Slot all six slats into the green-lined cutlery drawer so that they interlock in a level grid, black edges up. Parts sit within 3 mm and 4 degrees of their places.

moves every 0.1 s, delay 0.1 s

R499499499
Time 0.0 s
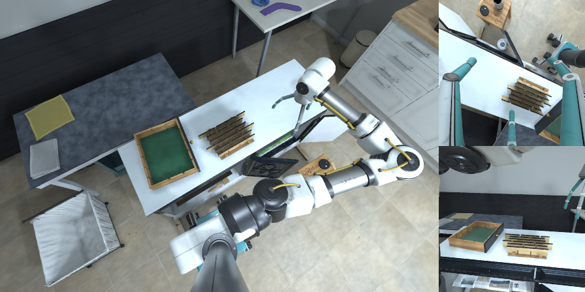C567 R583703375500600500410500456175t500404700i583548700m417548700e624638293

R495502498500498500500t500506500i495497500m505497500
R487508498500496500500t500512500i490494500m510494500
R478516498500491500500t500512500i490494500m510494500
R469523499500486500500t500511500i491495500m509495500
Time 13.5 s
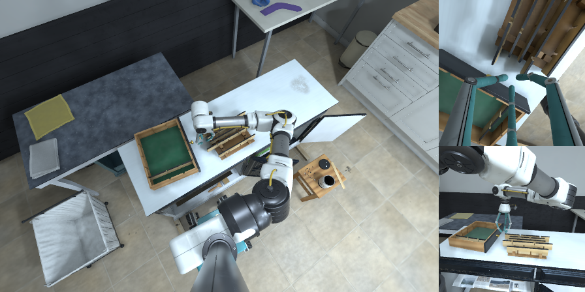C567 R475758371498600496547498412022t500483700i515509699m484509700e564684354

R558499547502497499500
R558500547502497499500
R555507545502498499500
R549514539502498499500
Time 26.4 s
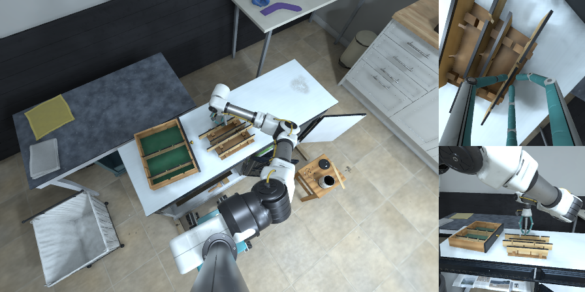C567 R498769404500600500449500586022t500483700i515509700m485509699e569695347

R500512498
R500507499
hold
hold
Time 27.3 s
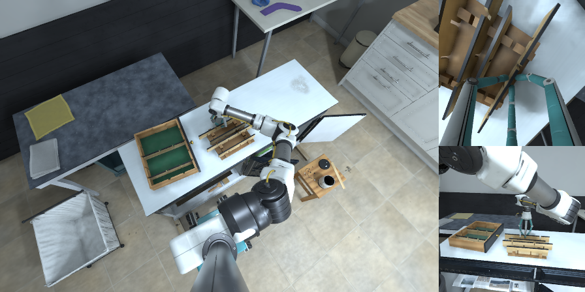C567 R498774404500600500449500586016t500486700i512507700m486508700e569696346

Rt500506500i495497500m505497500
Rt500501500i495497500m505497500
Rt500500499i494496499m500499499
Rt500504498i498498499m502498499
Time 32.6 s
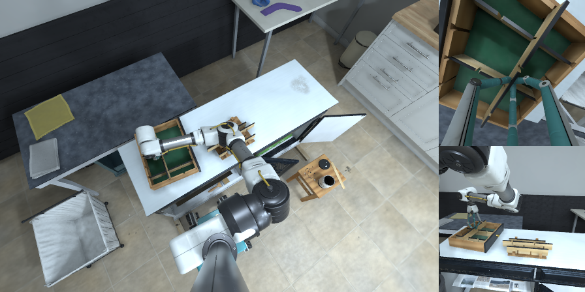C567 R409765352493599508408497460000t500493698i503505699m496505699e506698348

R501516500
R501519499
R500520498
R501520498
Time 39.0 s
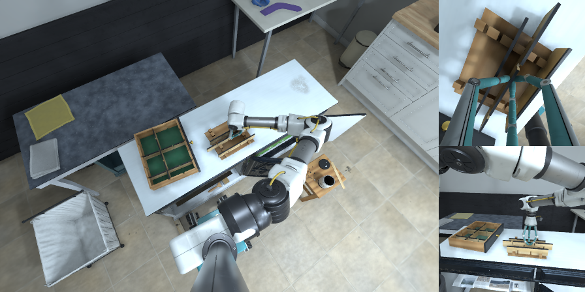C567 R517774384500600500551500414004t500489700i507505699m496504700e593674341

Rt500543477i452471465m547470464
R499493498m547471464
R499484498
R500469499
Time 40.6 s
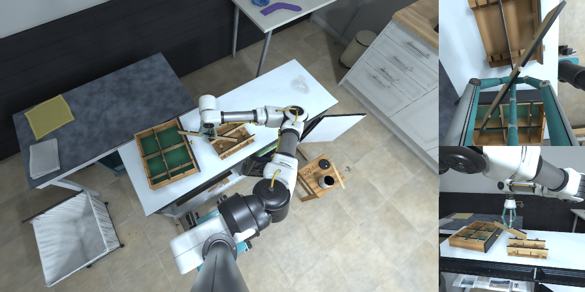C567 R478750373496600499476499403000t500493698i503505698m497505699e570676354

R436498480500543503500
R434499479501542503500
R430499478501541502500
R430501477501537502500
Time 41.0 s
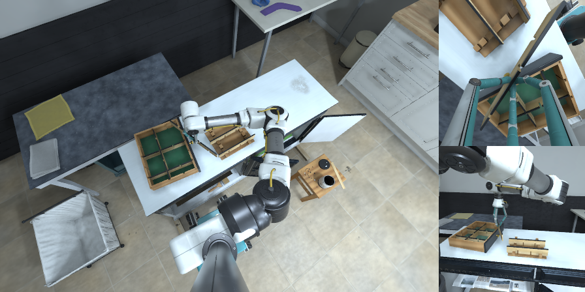C567 R457750367494600502434497425000t500493698i503505698m497505699e552683358

R431502478501532502500
R442506481501524502500
R457509486501514501500
R474510491
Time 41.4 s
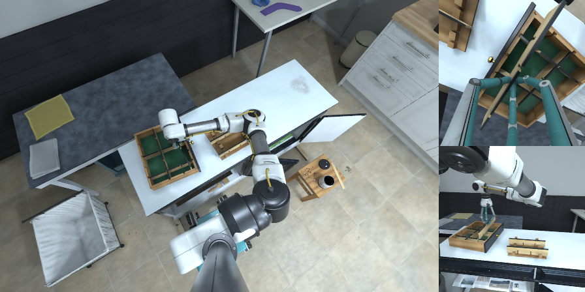C567 R435751361494600505411497455000t500493698i503505698m497505699e530689358

R487506495
hold
hold
hold
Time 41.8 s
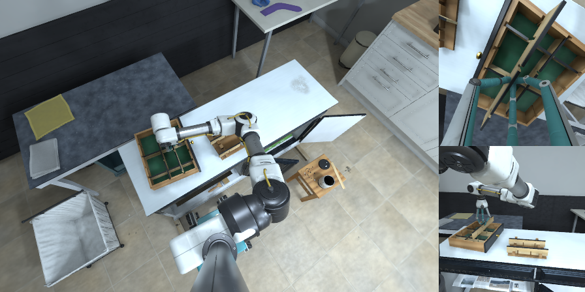C567 R428754360494600506408497460000t500493698i503505698m497505699e524691356

R500502500501500500500
R500505501501501501500
R500507501
R500509500
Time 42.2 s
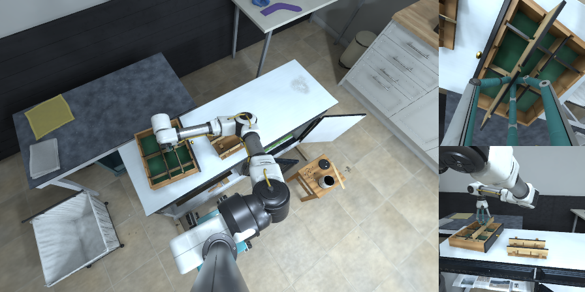C567 R428755360493600507408496461000t500493698i503505698m497505699e524691356

R500514499501500500500
R500519498e501505498
R500517497
R500511496
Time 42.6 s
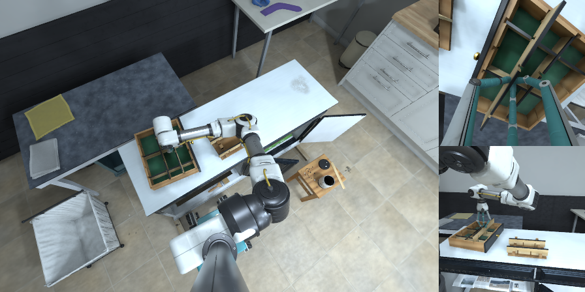C567 R428761360493599508408497461000t500493698i503505698m497505699e525693355

R500510497
R500511498
R500510498
hold
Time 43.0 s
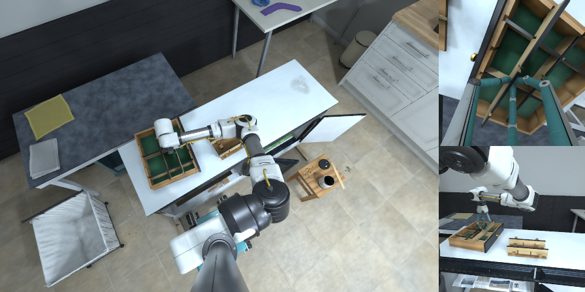C567 R428764360493599508408497461000t500493698i503505698m497505699e525694355

hold
hold
hold
hold
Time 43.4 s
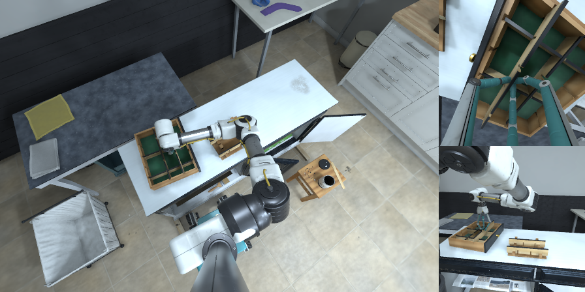C567 R428765360493599508408497461000t500493698i503505698m497505699e525695354

R501505498499500501500
R501510500498500502500
R501516500497500502500
R501519500
R501523500
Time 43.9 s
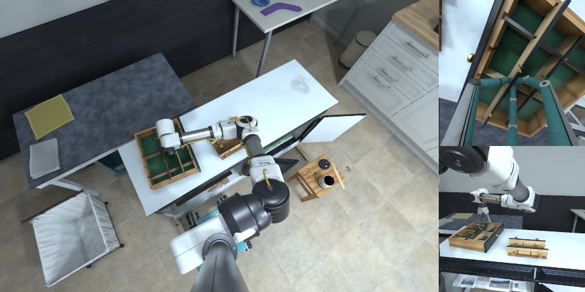C567 R428767361491599506408494461000t500494697i503506698m497506699e526696355

R500522499t500539479
R499516498
R500512498
R500509498
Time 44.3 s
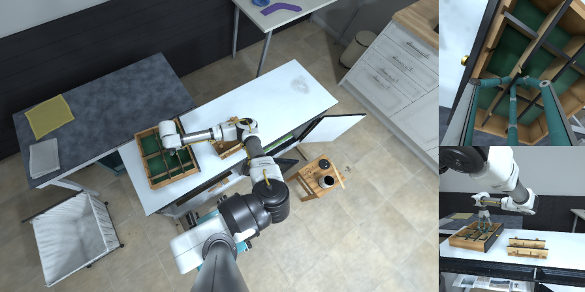C567 R428773361491599505408493461000t500494697i503506698m497506699e526698353

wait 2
Rt500530486i464476477m537476476
R500501498t500511496i487491494m514491494
Rt500499500i500500501m499500500
R500499498t500499500i501500500m499500500
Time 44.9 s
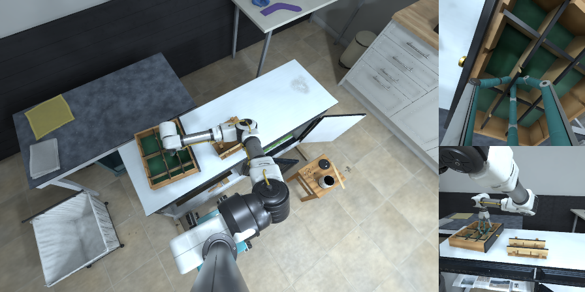C567 R428775361491599505408493461002t500493698i503506699m496506700e526699353

R500491498t500499500i501500500m499500500
R501480499500501500500t500499499i501500499m499500499
R505464502500504500500t500495500i506502499m495502499
R514454505500509499500t500491501i509502500m491503499
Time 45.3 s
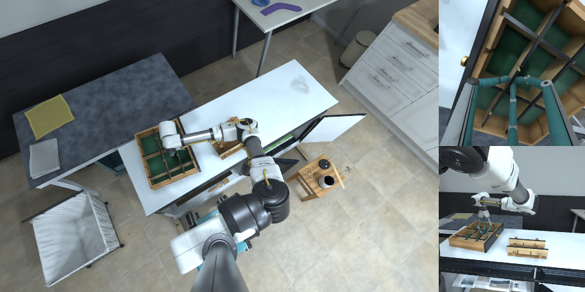C567 R429772360491599505408493461007t500490698i506508699m493508700e527698353

R531457512499516499500i509501501m491502500
R549469518499522498500t500497501i505500501m495500500
R562482524498528498500t500501501e553491503
R568491526498533498500m501499500e557493499
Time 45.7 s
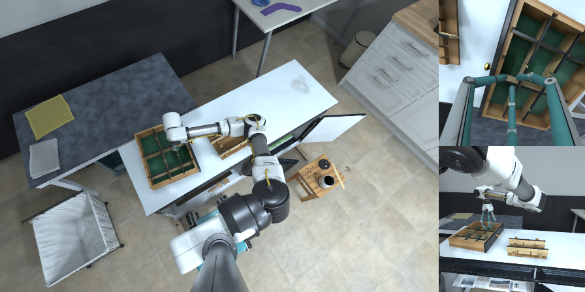C567 R440759365493600506402494479023t500482699i515509699m484509699e535694356

R569496526498537498500e557495495
R569499526498539498500e556495492
R568499526498540498500e554493490
R568499526497540498500
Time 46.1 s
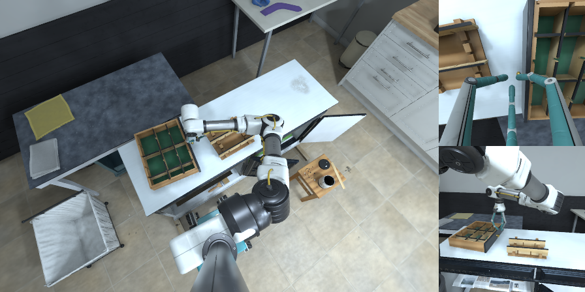C567 R463758374497600505402496522021t500483700i515509699m485509699e553692354

R568498527497540499500
R569499527497539499500
R570499527498536499500
R569501526498533500500
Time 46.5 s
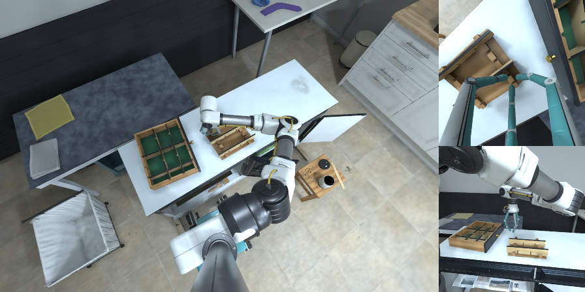C567 R486758383500600502422498563021t500483700i515509699m485509699e570689349

R565507525498528500500
R558514522499522500500
R541521515499514500500
R523522509500508500500
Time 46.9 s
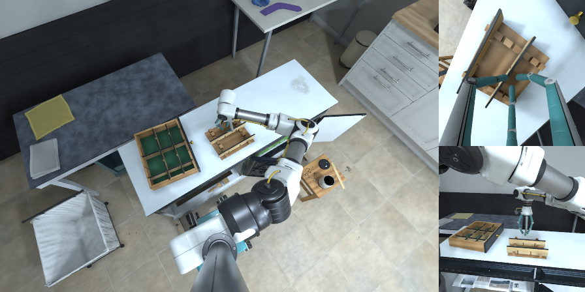C567 R507762391500600500445500584021t500483700i515509699m485509699e584685343

R509517503
hold
hold
hold
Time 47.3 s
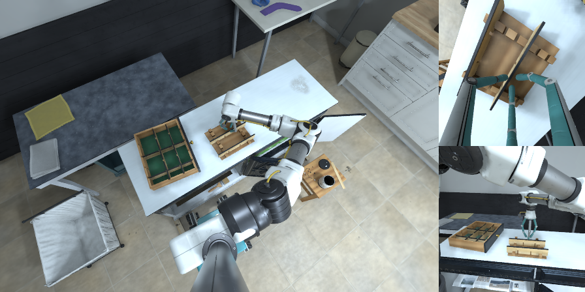C567 R511767392500600500449500586021t500483700i515509699m485509699e587685341

hold
R499502498
R499506498
R499511498
R499514498e498503500
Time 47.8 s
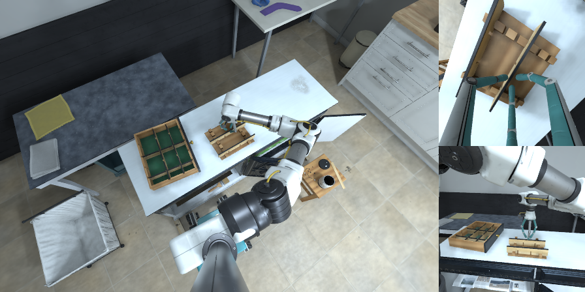C567 R511769392500600500449500586021t500483700i515509699m485509699e586686341

R499514499e498503500
R499512499e499502500
R500507499
R500503498
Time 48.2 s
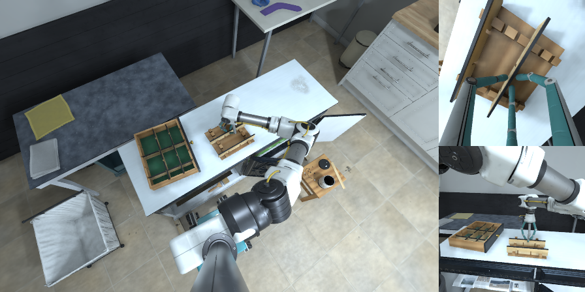C567 R511773392500600500449500586021t500483700i515509699m485509699e586687341

hold
hold
hold
Rt500503500i498499500m501499500
Rt500505500i496498500m503498500
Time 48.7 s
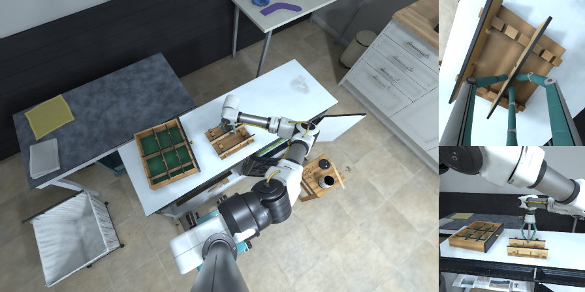C567 R511774392500600500449500586021t500483700i515509699m485509699e586687341

Rt500505500
Rt500505500i496498500m503498500
Rt500505500i496497500m503498500
Rt500502500i496497500m503498500
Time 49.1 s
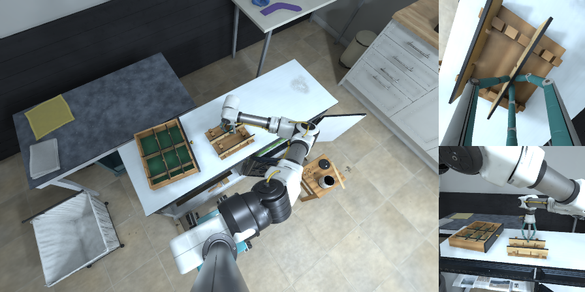C567 R511774392500600500449500586011t500489700i511507700m489507699e586687341

Rt500500499i500499500m504498500
Rt500500499m504497500
Rm504497500
Rm504497500
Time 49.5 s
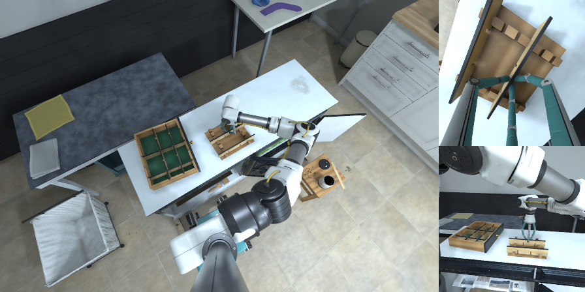C567 R511774392500600500449500586009t500488700i510506700m492505700e586687341

Rt500507497i491495496m508495496
Rt500524490i471484485m527484485
Rt500537481i457475472m541474471
Rt500541478i456472469m545471467
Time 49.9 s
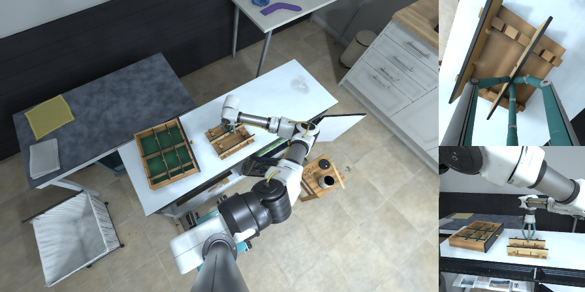C567 R511774392500600500449500586001t500491698i504504697m497504698e586687341

R500497499i455472468m545471466
R500489499t500538480
R499477499
R499460499
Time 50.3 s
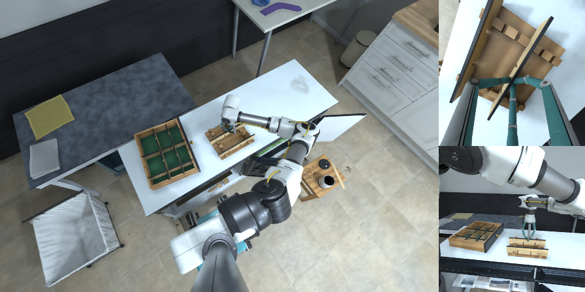C567 R511773392500600500449500586000t500492697i504505697m497505698e586687341

R497446498
R484443491
R467448482500501500500
R450465473499502501500
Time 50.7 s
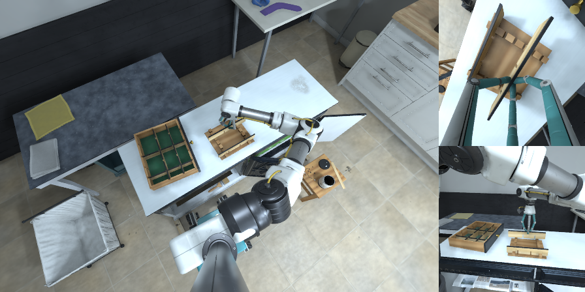C567 R508757391499600501449499586000t500492697i504505697m497505698e587682342

R439480468499503501500
R434491465499503502500e460516516
R432496464499503502500e456517515
R432498464499503502500
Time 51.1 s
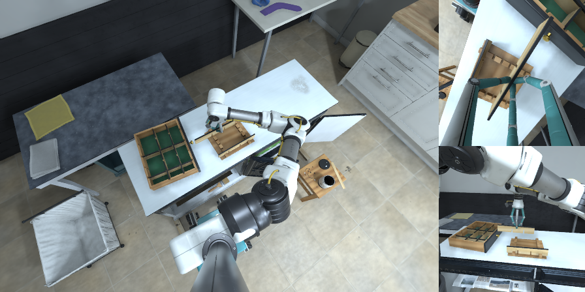C567 R488750381498600500452499588000t500492697i504505697m497505698e576685348

R431499464500503503500
R431499464500504503500
R431499463500504503500
R431499463500504503500
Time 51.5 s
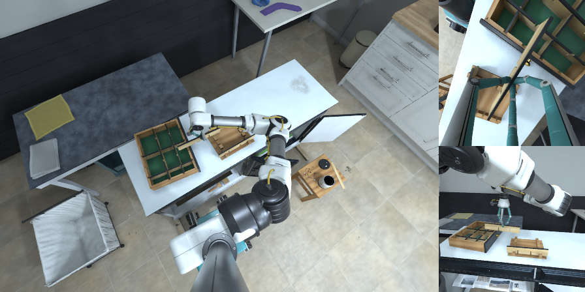C567 R465750370495600499455499590000t500492697i504505697m497505698e560692352

R431499463500503503500
R432499464500503503500e441511500
R432499464500503503500e441508498
R434501465
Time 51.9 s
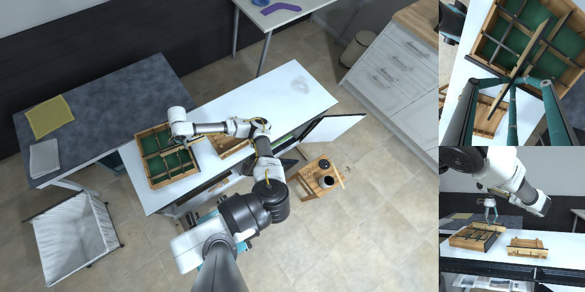C567 R443750359492600499459498591000t500492697i504505697m497505698e540697353

R439504467500502502500
R452508474
R467510482
R483509489
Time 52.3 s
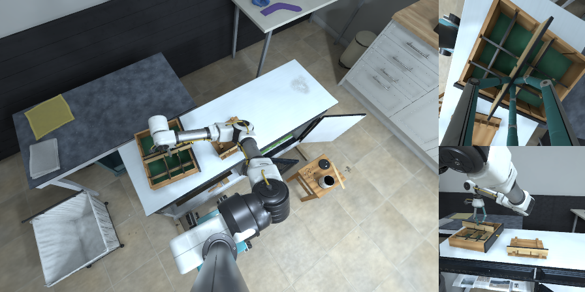C567 R424752349491600499461497592000t500492697i504505697m497505698e521699351

hold
hold
hold
hold
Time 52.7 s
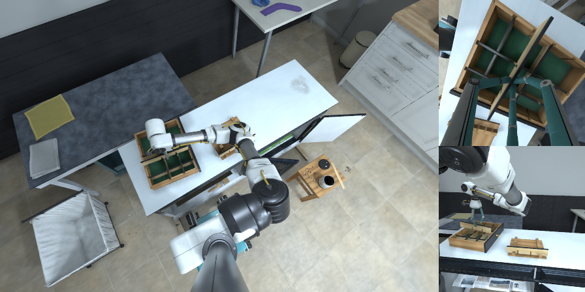C567 R421754348491600499461497592000t500492697i504505697m497504698e518701350

hold
R499503498
R498509498
R498517498
R499522499
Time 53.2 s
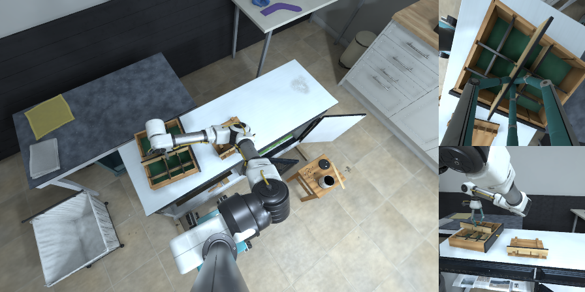C567 R421755348490600499461497592000t500492697i504505697m497505698e518701350

R501520499
R502516500
R502514500
R501514499m545471467
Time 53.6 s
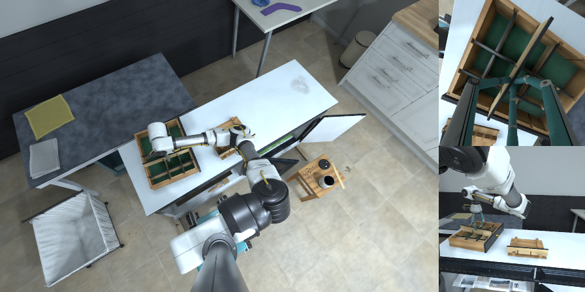C567 R421762348490600499461497592000t500492697i504505697m497504698e519704348

R500511498
hold
hold
hold
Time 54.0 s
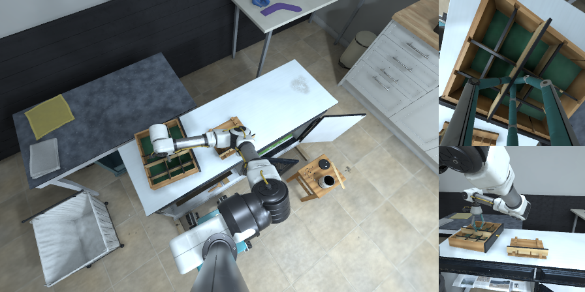C567 R421765348490600499461497592000t500493697i504505697m497505698e519705348

hold
R500505498502500500500
R499510497504500500500
R499515496505500499500
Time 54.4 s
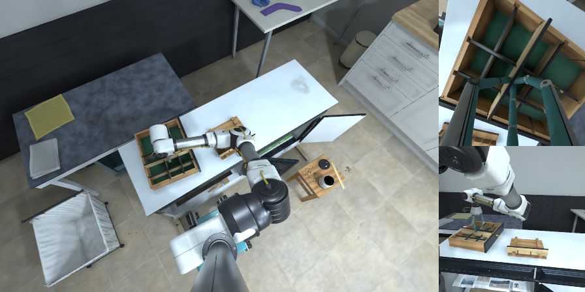C567 R421766348490600500461496592000t500493697i504505697m497505698e519706347

R498518497
R499519497e498504497
R499519498501500499500
R499515498
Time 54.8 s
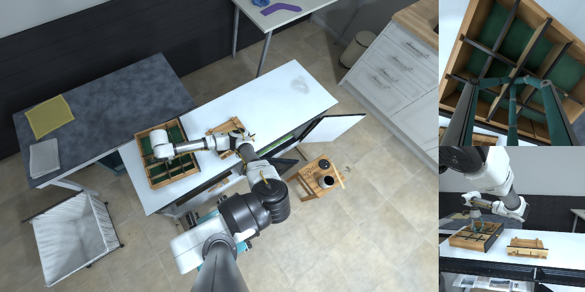C567 R421772348491600504461493592000t500493697i504505697m497505698e518707346

R500512498
hold
hold
hold
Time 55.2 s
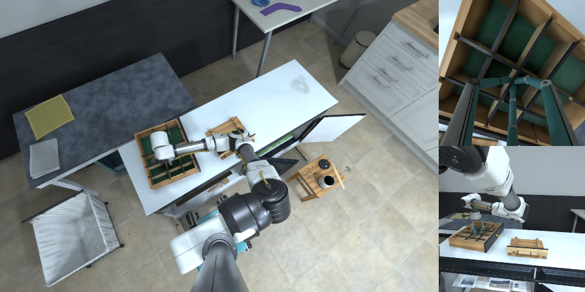C567 R421775348492600504461493592000t500493697i504505697m497505698e518708345

Rt500520491i476485487m525484486
R499502499t500499500i500500501m500500501
R499501499i501500500m499500500
R499499499t500499500i501500500m499500500
R499490498t500499500i501500499m499500499
R501478498t500498500i501500500m499500500
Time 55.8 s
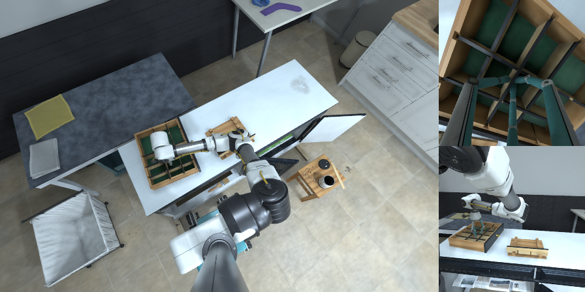C567 R421775347492600504461493592005t500490697i506507698m495507699e518708345

R506463500t500494501i506502501m492503500
R516454502500499499500t500493501i508502501m490503500
R535458507t500495501i507502501e529483516
R553469511499498498500t500499501m497500501
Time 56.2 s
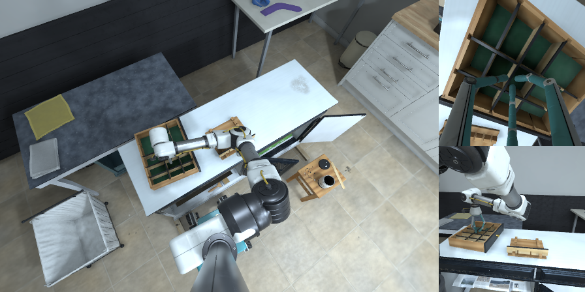C567 R424764348492600504461493592019t500483698i513508699m486509699e520706347

R566483514499498498500
R572492515499497498500
R573497515499497498500
R573498515499497497500
